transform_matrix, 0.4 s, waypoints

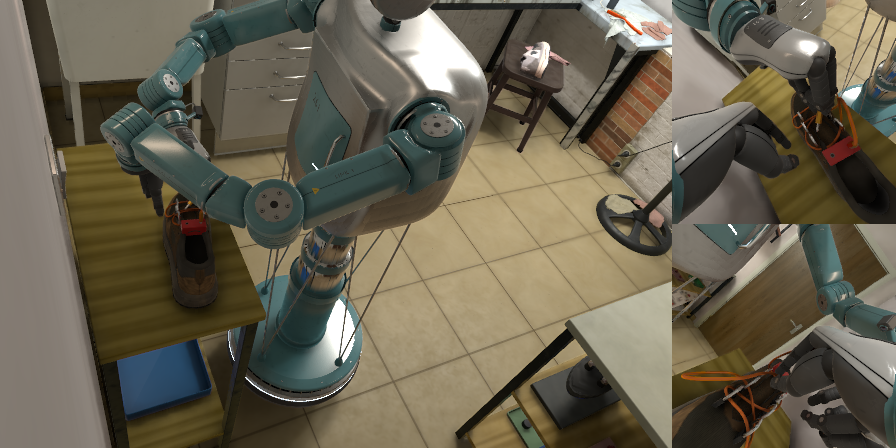R 388 15 168, 5 46 -89, -28 86 43, 0, tips 15 37 125, 16 54 126, 7 44 63. L 467 39 171, -13 41 -90, 4 91 41, 5, tips 15 -33 124, 16 -62 125, 6 -44 74. Base. Camera 604 781 1010, -42 -54 -73, -89 38 23
right matrix: -0.958 -0.282 0.048 0.388 -0.230 0.860 0.456 0.015 -0.170 0.426 -0.888 0.168; gripper: 0.000; thumb: 0.015 0.037 0.125; index: 0.016 0.054 0.126; middle: 0.007 0.044 0.063
left matrix: -0.990 0.043 -0.135 0.467 -0.016 0.913 0.408 0.039 0.141 0.406 -0.903 0.171; gripper: 0.005; thumb: 0.015 -0.033 0.124; index: 0.016 -0.062 0.125; middle: 0.006 -0.044 0.074
base: 0.000 0.000 0.000

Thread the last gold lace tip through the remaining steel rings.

right matrix: -0.980 -0.129 0.154 0.394 -0.050 0.899 0.435 0.025 -0.195 0.418 -0.887 0.153; thumb: 0.016 0.050 0.121; index: 0.018 0.041 0.121
left matrix: -0.993 -0.017 -0.117 0.457 -0.064 0.909 0.411 0.034 0.100 0.416 -0.904 0.168; thumb: 0.016 -0.033 0.124; index: 0.016 -0.061 0.125; middle: 0.007 -0.044 0.074
base: 0.001 0.000 0.000
